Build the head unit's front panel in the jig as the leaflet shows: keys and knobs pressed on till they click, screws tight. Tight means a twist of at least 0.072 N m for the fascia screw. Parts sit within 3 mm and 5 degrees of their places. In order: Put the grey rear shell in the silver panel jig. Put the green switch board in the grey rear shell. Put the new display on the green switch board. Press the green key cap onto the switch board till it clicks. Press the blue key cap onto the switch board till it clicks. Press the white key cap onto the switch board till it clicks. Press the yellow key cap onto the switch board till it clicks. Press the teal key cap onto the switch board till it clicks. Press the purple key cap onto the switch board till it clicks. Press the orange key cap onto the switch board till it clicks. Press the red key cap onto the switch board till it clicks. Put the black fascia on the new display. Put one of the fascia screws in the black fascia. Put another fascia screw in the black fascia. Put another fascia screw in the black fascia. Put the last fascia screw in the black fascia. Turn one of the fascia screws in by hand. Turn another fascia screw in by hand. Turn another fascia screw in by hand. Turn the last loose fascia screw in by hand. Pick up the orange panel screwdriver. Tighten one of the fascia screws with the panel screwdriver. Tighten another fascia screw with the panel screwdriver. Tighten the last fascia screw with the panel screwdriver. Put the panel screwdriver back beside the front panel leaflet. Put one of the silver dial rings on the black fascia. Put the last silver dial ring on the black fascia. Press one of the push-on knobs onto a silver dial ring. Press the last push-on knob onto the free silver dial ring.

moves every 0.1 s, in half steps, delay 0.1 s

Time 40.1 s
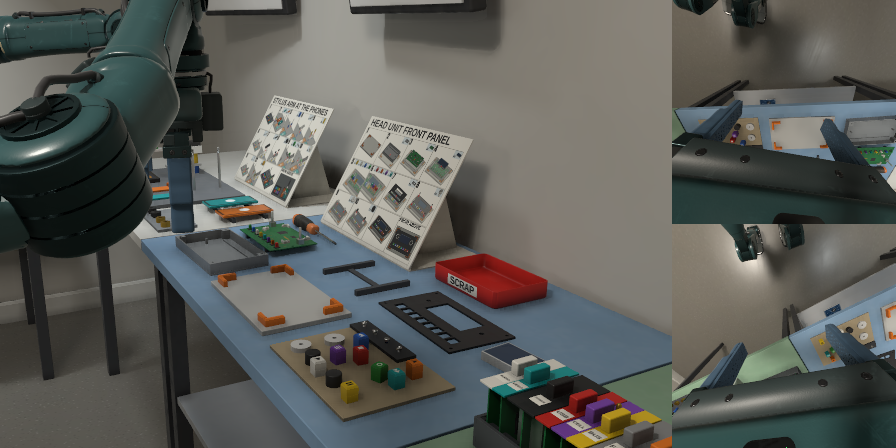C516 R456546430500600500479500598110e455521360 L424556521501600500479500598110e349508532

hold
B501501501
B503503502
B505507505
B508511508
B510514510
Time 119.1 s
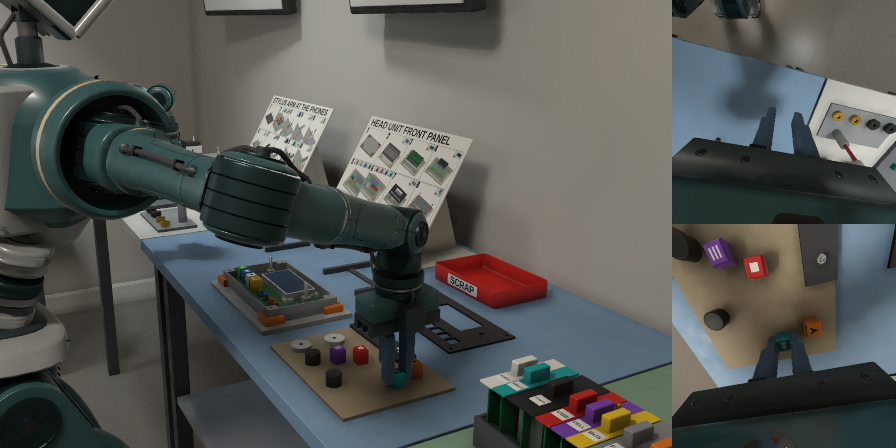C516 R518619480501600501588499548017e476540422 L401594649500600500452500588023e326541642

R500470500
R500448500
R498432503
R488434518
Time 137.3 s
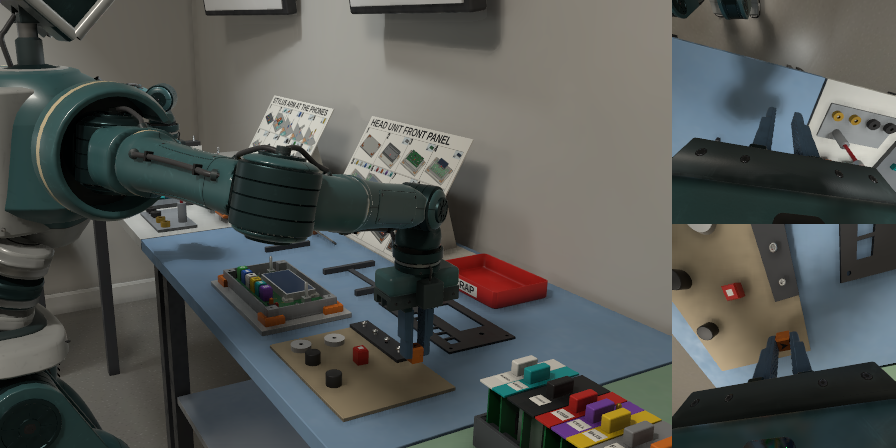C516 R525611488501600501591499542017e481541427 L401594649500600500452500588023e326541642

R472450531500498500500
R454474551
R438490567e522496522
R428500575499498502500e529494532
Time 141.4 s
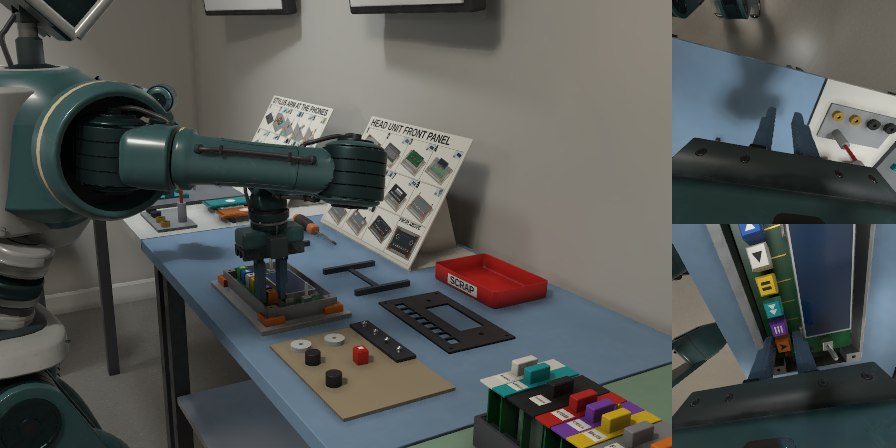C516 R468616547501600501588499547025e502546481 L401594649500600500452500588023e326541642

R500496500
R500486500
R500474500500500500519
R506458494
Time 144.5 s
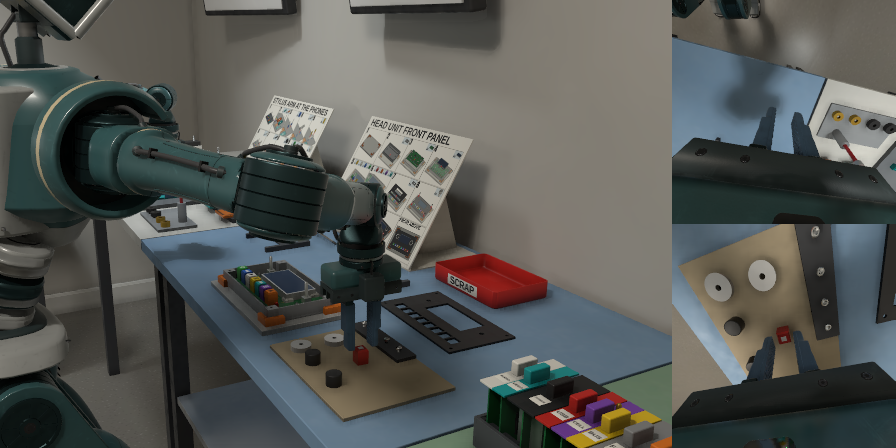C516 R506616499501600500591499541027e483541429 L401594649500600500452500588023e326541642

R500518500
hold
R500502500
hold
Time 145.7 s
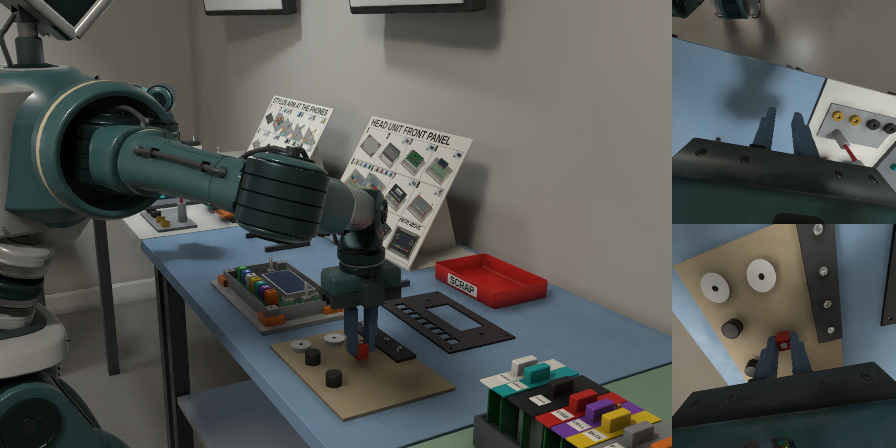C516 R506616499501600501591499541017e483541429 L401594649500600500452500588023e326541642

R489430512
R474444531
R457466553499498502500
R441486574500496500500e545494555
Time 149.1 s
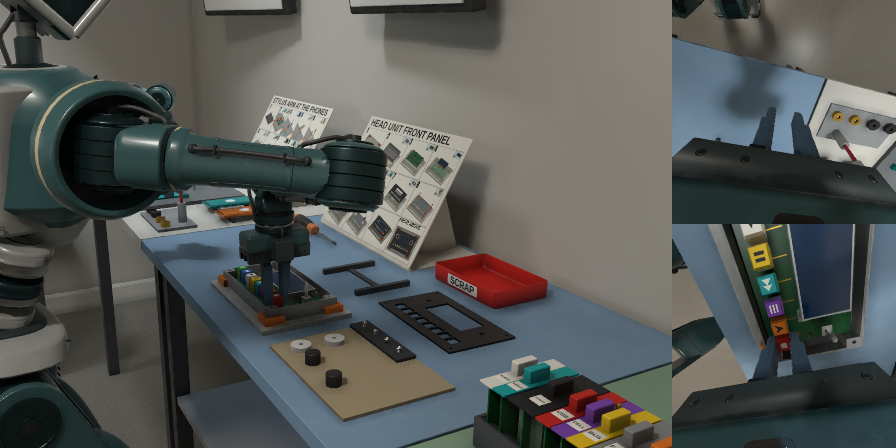C516 R470615542501600501588499547017e502546474 L401594649500600500452500588023e326541642

R500502500500500500508
hold
hold
R500496500
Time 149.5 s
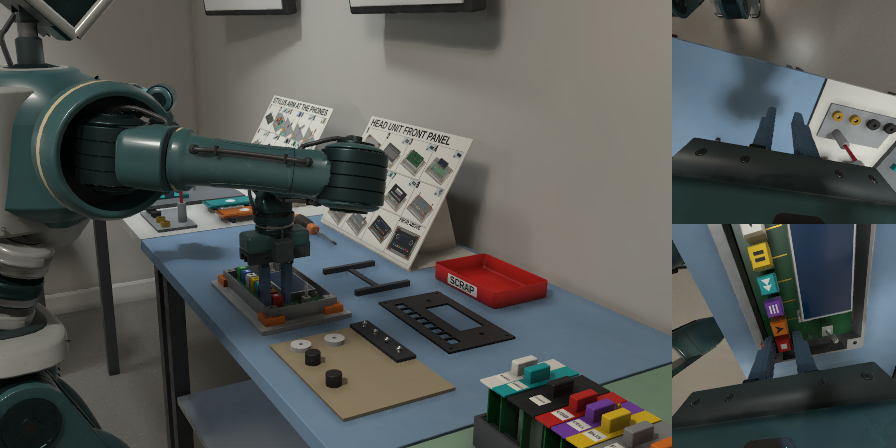C516 R470616542500600501588499547025e502546474 L401594649500600500452500588023e326541642

R500488500
R500474500500500500540
R507458500500500500540
R523450498500500500540
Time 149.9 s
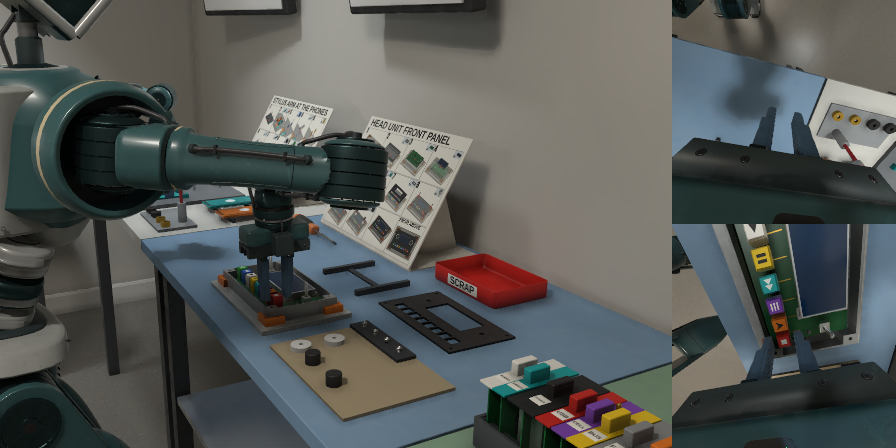C516 R470612542501600501588499547033e502545474 L401594649500600500452500588023e326541642

R551462496500502500540
R578480495500502500539
R597492495e496486466
R603498494
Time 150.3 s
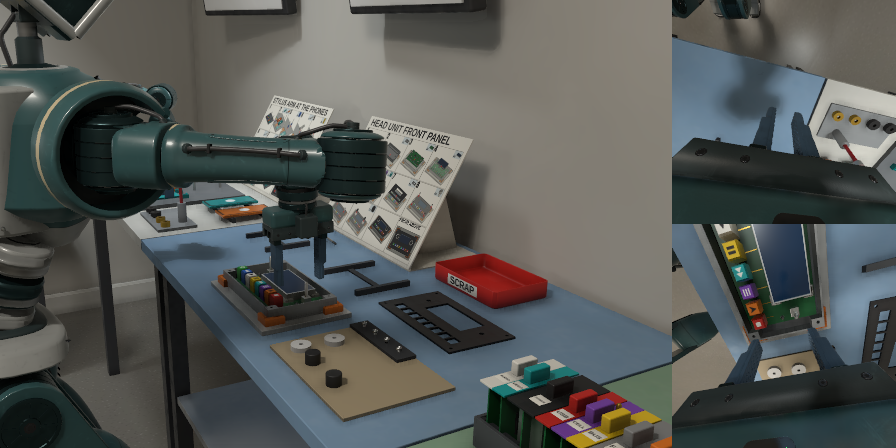C516 R483605541501600501589499546069e502541468 L401594649500600500452500588023e326541642

R605500494500502500500
R605500494
R605500494500502500500
R604500493
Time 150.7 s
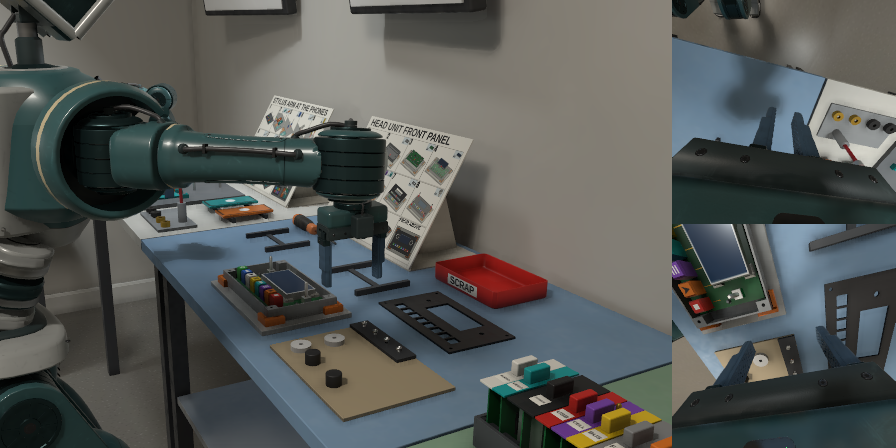C516 R506604540500600501589499545086e501540464 L401594649500600500452500588023e326541642

R605500494498502499500
R603502494
R587510496501502498500
R568522495501502498500
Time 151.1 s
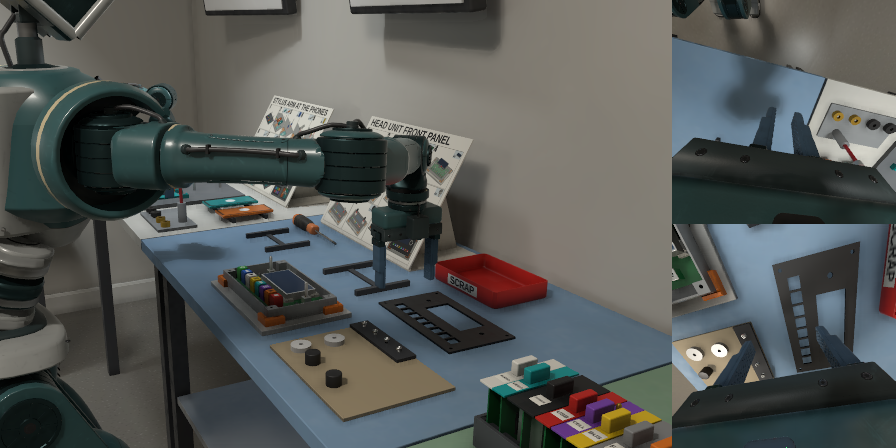C516 R528605538500600500590500544086e501540467 L401594649500600500452500588023e326541642

R537538498
R516548501
R502542501
R500528500
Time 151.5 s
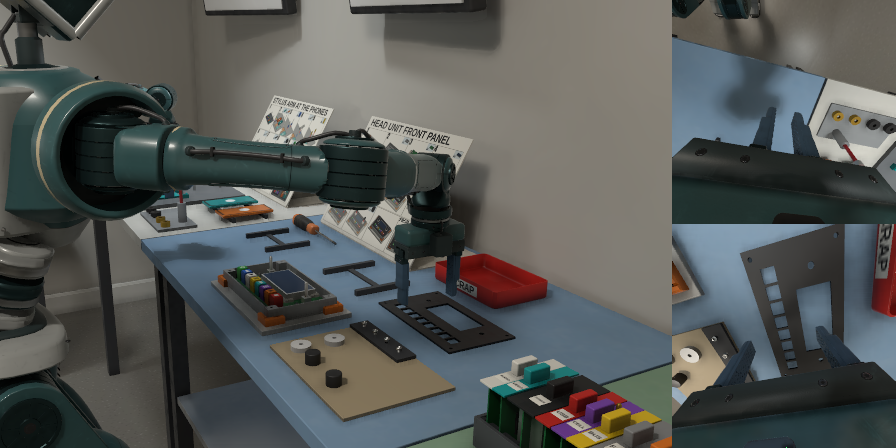C516 R535613538500600501590500544086e502544471 L401594649500600500452500588023e326541642

R500514500
R500506500
R500502500
hold
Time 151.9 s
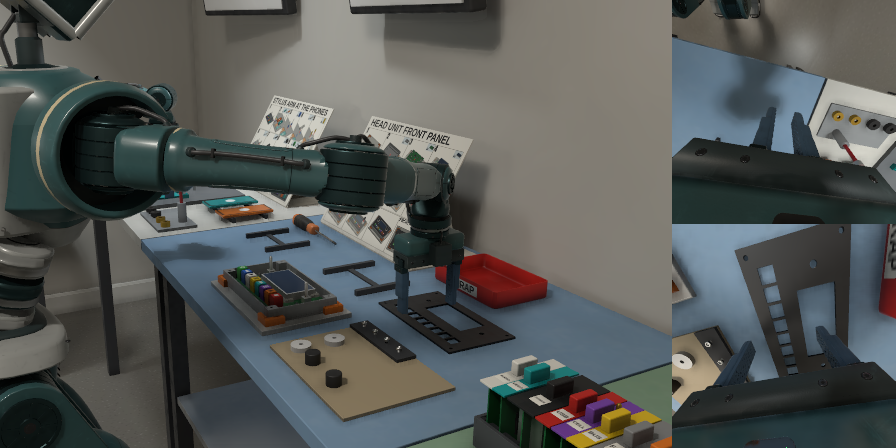C516 R535616538500600501590499544086e502545471 L401594649500600500452500588023e326541642

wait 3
R500506500500500500483
R500514500
R498526499e499502502
R498532499
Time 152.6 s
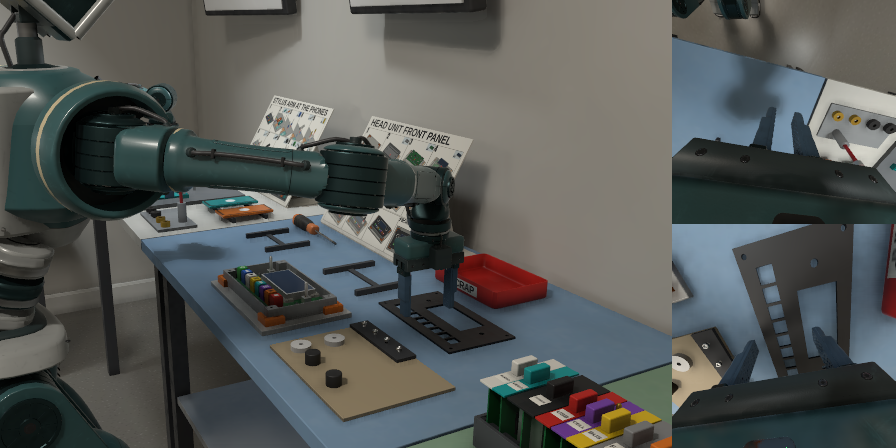C516 R535618538500600501590499544071e502546472 L401594649500600500452500588023e326541642

R500528500
R500520500
R501510498
hold
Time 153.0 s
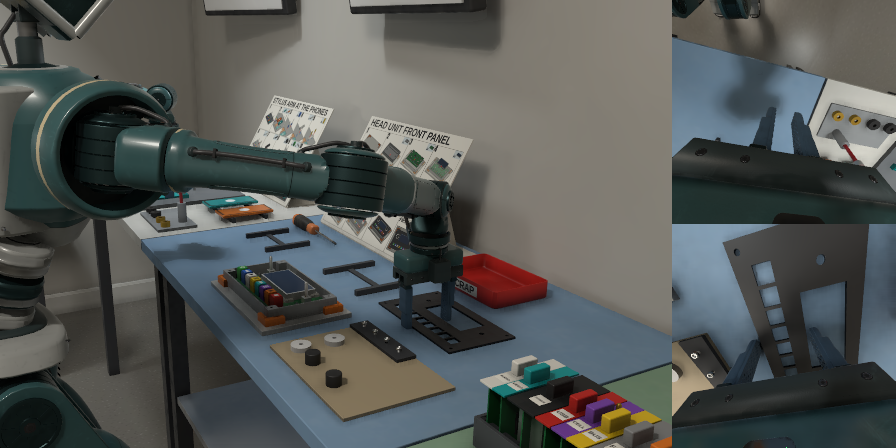C516 R535623538500600501590499544069e502547473 L401594649500600500452500588023e326541642

hold
R500502500500500500460
R500502500500500500460
R500502500500500500460
R500502500500500500490
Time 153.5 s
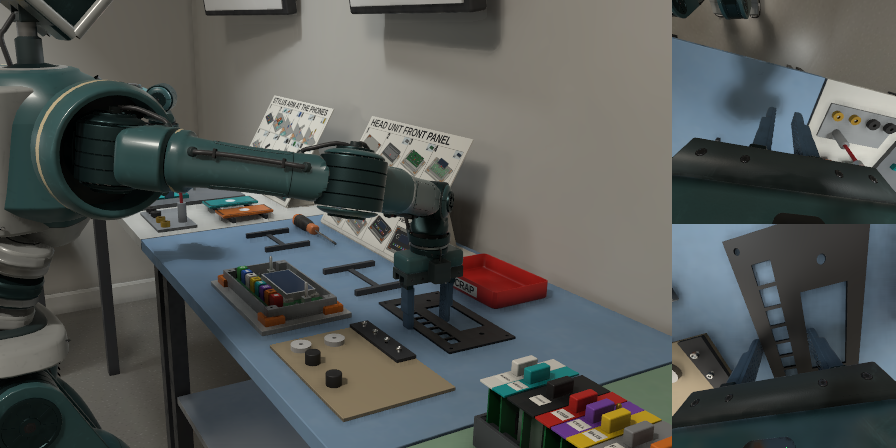C516 R535623538500600501590499543062e502547473 L401594649500600500452500588023e326541642

R500500500500500500490
R500486500500500500490
R500468500
R502442501
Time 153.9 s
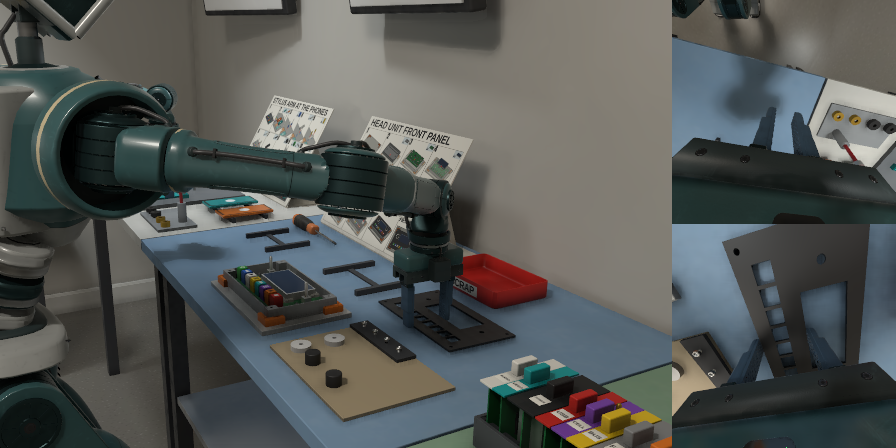C516 R535621538500600501590500543061e502547472 L401594649500600500452500588023e326541642

R498426503
R483428510
R464444517
R437468530500498500500
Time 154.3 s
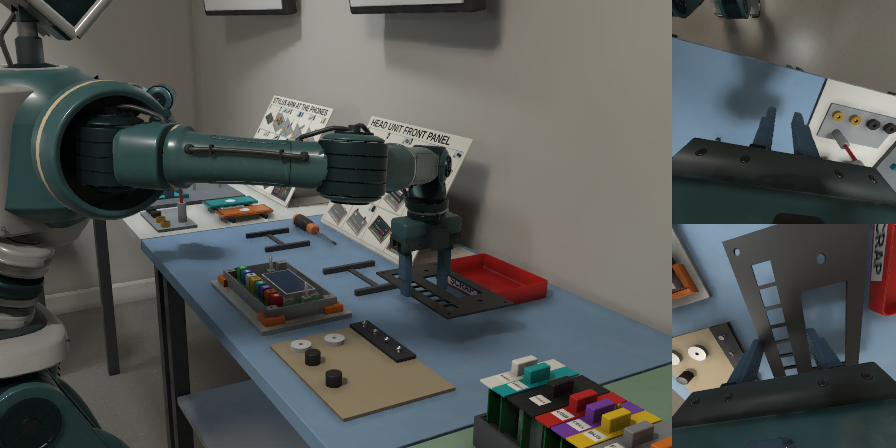C516 R533607539500600501590499543061e502542470 L401594649500600500452500588023e326541642

R414488541
R401498547
R401500547500498500500e503494531
R401502547
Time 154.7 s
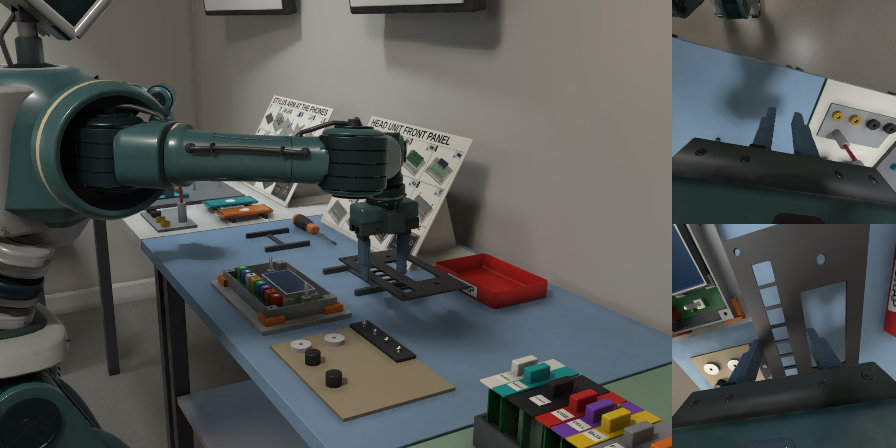C516 R514605548501600501590499544061e502540472 L401594649500600500452500588023e326541642

R401502547
R401502547499498502500
R401500547
R399500546500498500500
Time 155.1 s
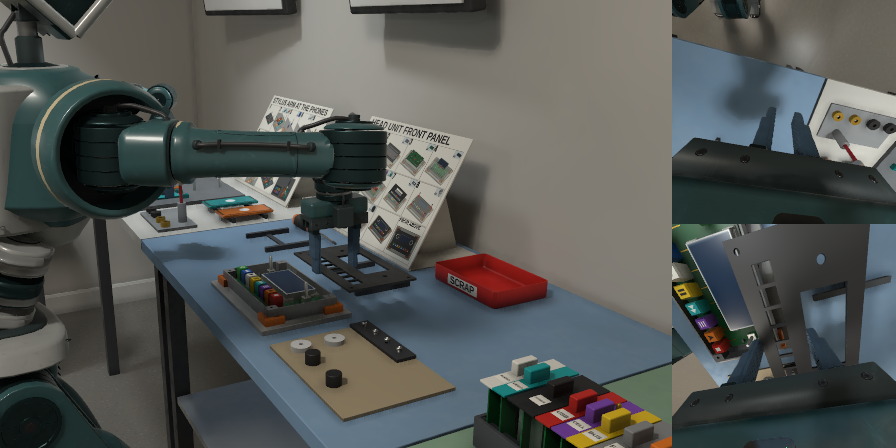C516 R493605558501600500589499546061e502540481 L401594649500600500452500588023e326541642

R408500544
R429500534502498501500
R454500522e494496534
R476500510
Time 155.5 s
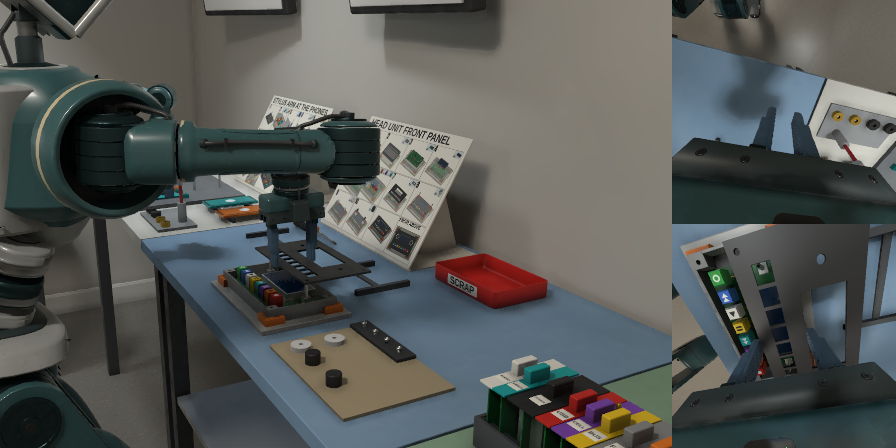C516 R475605566501600501589499546061e501541494 L401594649500600500452500588023e326541642

hold
hold
R500500500
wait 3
R489498495
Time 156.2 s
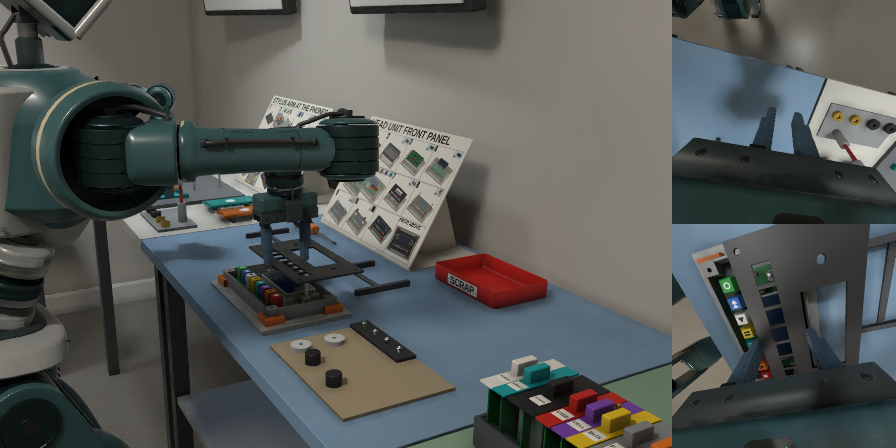C516 R473605567500600501589499547061e501540496 L401594649500600500452500588023e326541642

R476498489
R461498479
R450500474498500499500
R454504476
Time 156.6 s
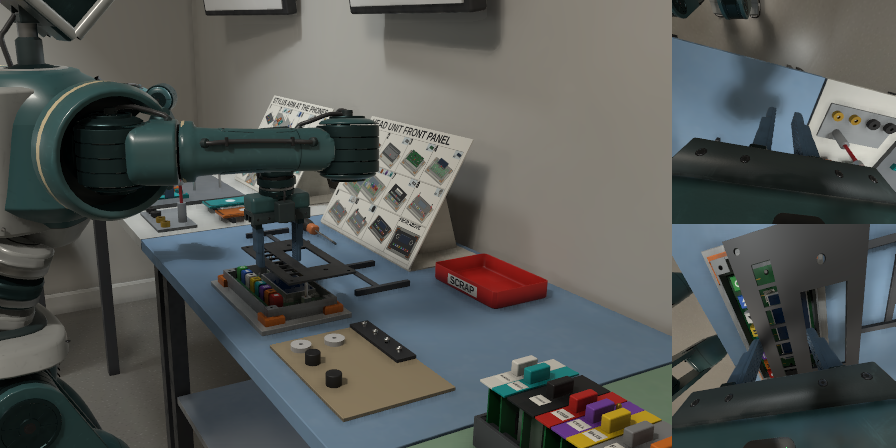C516 R468605564500600501588499547061e501540496 L401594649500600500452500588023e326541642

R466510482
R482516490
R495522497
R500524500
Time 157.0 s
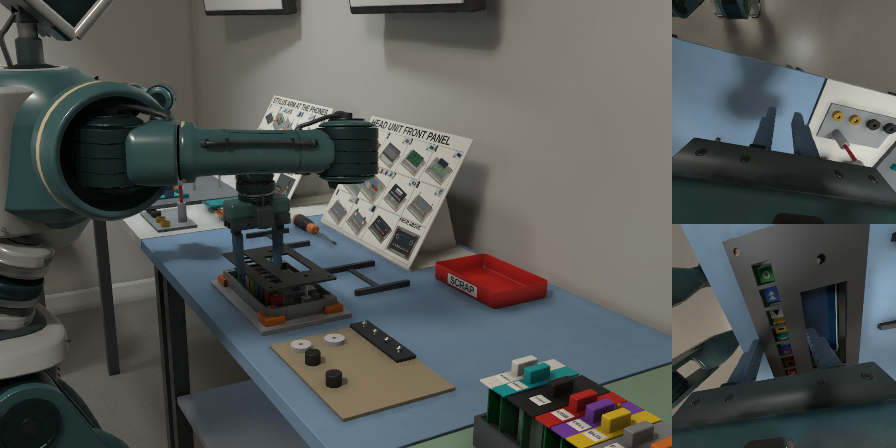C516 R461607560501600500588499547061e501542497 L401594649500600500452500588023e326541642

R502524501
R500524500
R500520500
R500512500
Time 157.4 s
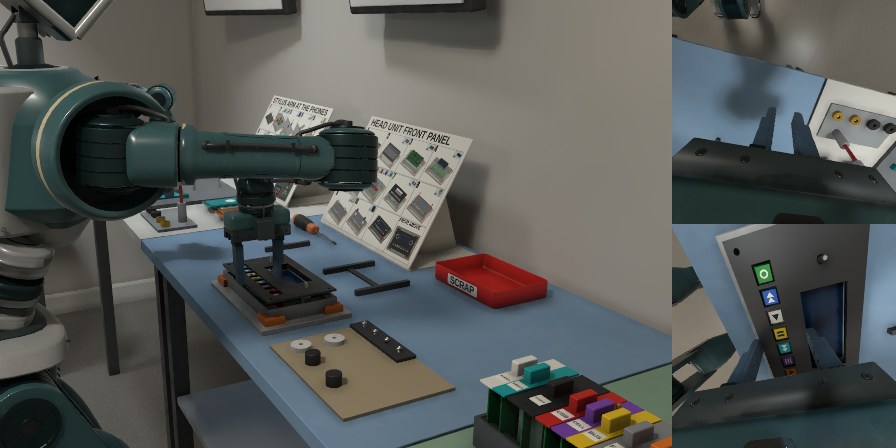C516 R461612560501600500588499547061e500545497 L401594649500600500452500588023e326541642

R500506500
hold
hold
hold
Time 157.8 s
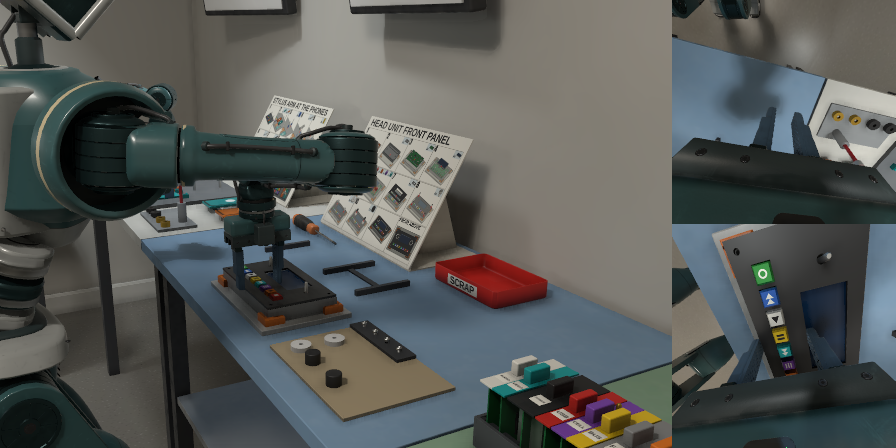C516 R461614561500600501589499547061e500546497 L401594649500600500452500588023e326541642

R500502500498500499515
R500502500498500499508
hold
hold
R500496500
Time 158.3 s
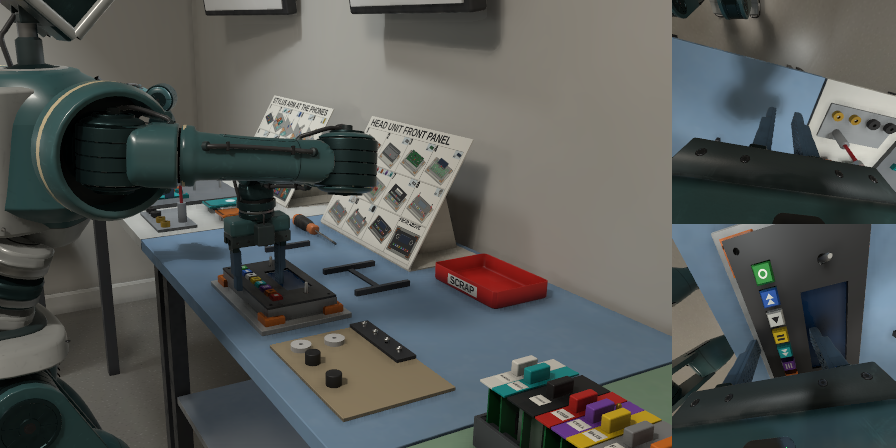C516 R461614561500600500588499547069e500546497 L401594649500600500452500588023e326541642

R500488500
R504472498500500500460
R509454494500500500460
R527454482500500500466
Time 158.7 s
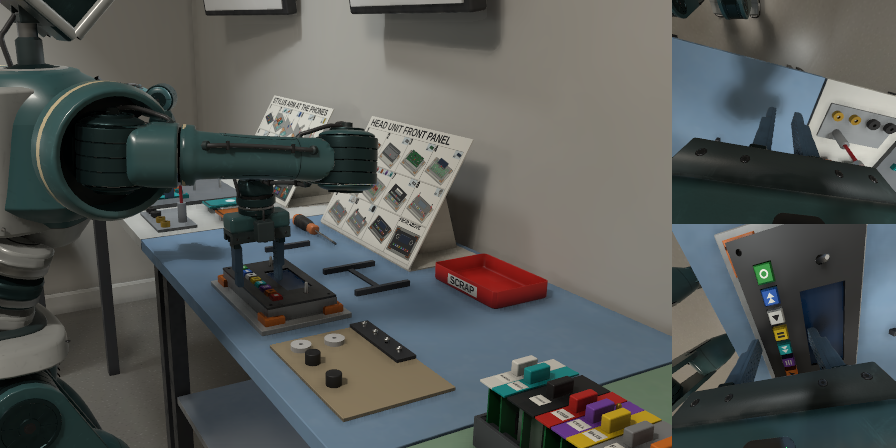C516 R461612560501600500589499547060e500544497 L401594649500600500452500588023e326541642

R555472462
R576486448
R586496440e505490407
R593498437e500486403
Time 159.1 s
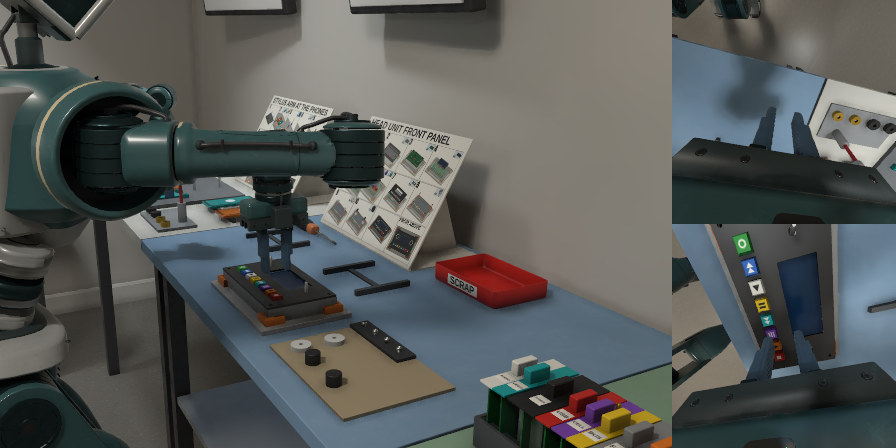C516 R471605553501600500588499547026e502541485 L401594649500600500452500588023e326541642

R593500437500500500500
R590502438
R588502437
R585506442500500500500
